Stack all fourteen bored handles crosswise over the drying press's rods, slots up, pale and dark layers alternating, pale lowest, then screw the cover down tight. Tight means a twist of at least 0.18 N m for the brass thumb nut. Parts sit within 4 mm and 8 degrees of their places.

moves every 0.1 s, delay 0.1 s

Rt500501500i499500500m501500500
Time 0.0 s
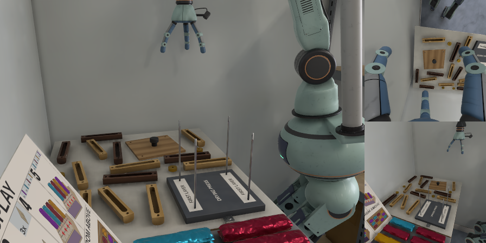C519 R499526547499600500488500401142t500418647i571541647m429541647e584450533

R501504495500499500500t500512500i490494500m510494500
R503509488500498500500
R505513481500498500500t500511500i491495500m509495500
R506517477500497500500t500507499i491495499m509495499
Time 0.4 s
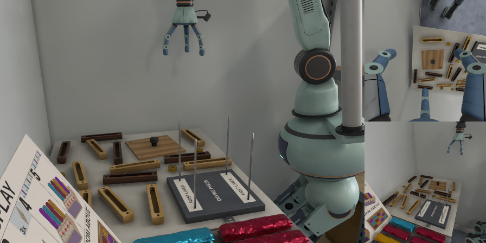C519 R500529543499600500490500401126t500429647i562535647m438535647e585450532

R507519474500496500500t500506500i491495500m509495500
R508521471500496500500t500505500i491495500m509495500
R508522470500496500500t500506500i490494500m510494500
R508522469499496500500t500507500i490494500m510494500
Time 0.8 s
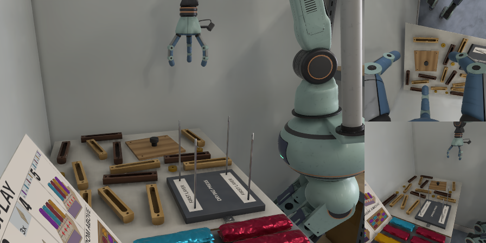C519 R503536533499600501495501400109t500435647i553531647m447531647e586449531

R508522470499496500500t500508500i490494500m510494500
R508523470500495500500t500508500i490494500m510494500
R508522470500495500500t500508500i490494500m510494500
R507522470499496500500t500508500i490494500m510494500
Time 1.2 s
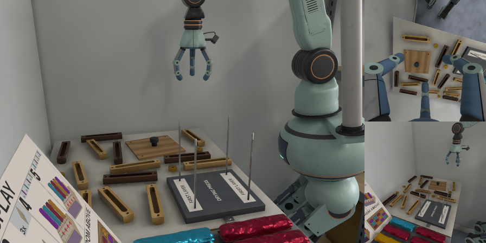C519 R507547518499600501502501400082t500445647i540523647m460523647e586449529

R507522470499496500500t500508500i495497500m505497500
R508522470500496499500t500511500i495497500m505497500
R509522470500496499500t500512500
R508522470499496500500t500503500i495497499m505497499
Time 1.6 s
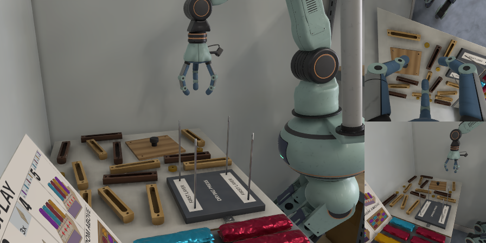C519 R510557505500600501508501400064t500456647i533519647m467519647e583450527

R507522470499496500500t500511497i483490494m517490494
R508522470499495500500t500505499i494497499m506497499
R508523470499495500500t500514496i487493495m513493495
R508523471500496500500t500499502i509505503m491505503
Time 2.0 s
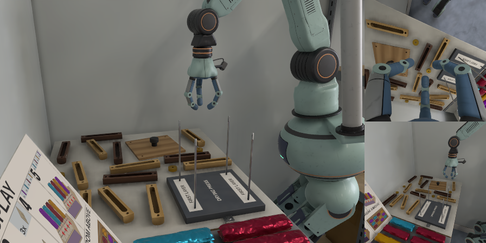C519 R514567492500600500515500401041t500466645i522513644m478513644e578452523

R507525473500496500500
R506526475499496500500t500494502
R505529478499496500500
R504531483499496500500
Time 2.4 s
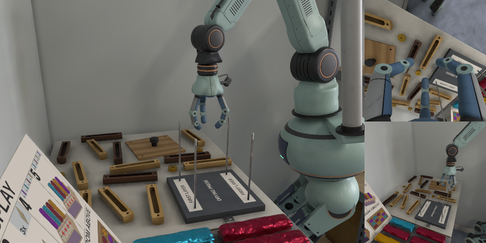C519 R517577481500600500520500402052t500465647i529517647m471517647e571456516

R503531488500496500500
R502528491500497500500
R502524494499498501500
R501519498499498501500
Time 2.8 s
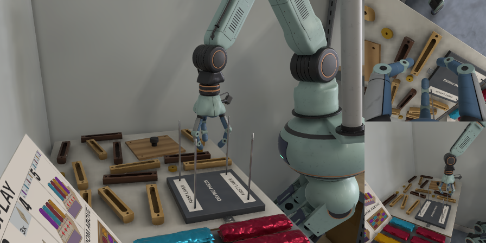C519 R518591475500600500526500403054t500465646i531517647m469517647e563462509

R501512500500499500500
R500505500
hold
hold
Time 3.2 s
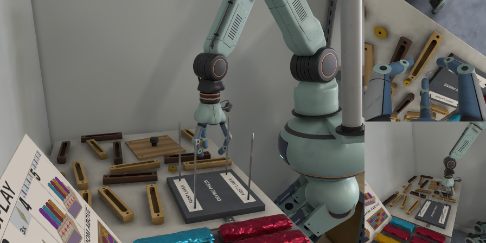C519 R519596475500600500527500404054t500465646i531517647m469517647e560464507

R500501500
R500507500
R500514500
R499519500
R499520500
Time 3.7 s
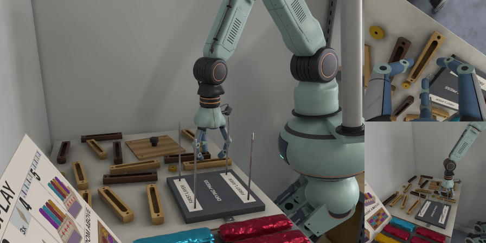C519 R519600475500600500527500404054t500465646i531517647m469517647e558466506

R499516500
R500510500
R501505501
R500502500
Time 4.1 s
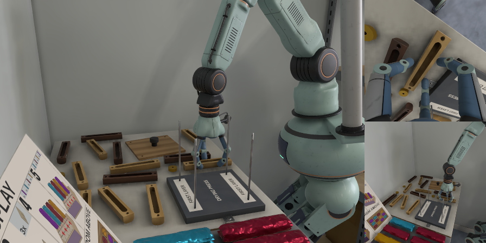C519 R518606474500600500527500404054t500465646i531517647m469517647e554470504

hold
R500500500
Rt500510500i491495500m509495500
Rt500513500
Rt500511500
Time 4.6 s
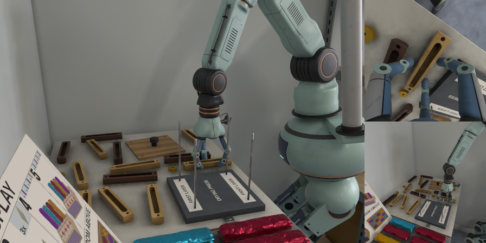C519 R518606475500600500527500404052t500466646i530517647m470517647e554470504

Rt500506500
Rt500509499i495496499m505496499
Rt500512498i493494498m507494498
Rt500514497i492492497m508492497
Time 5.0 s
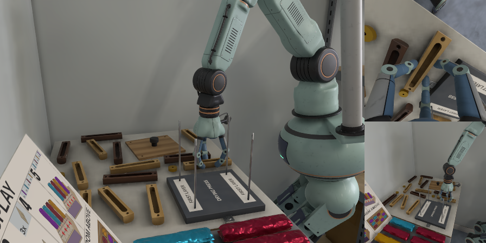C519 R518606475500600500527500404038t500474647i523514647m477515647e554470504

Rt500515495i492490496m508489496
Rt500516493i493488495m507487495
Rt500517491i494486495m506486495
hold
